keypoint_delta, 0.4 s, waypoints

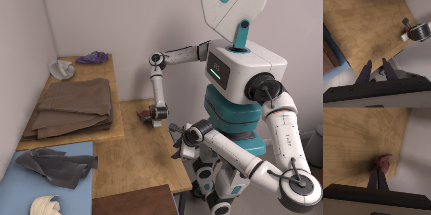R -55 787 1056, -26 67 70, -17 -74 65, 4. L 79 664 654, -26 85 46, 17 -43 89, 40. Base. Camera 1575, 1 55 83, 100 -3 0

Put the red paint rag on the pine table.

R499497501504515487497485513 L500500500 B500500500
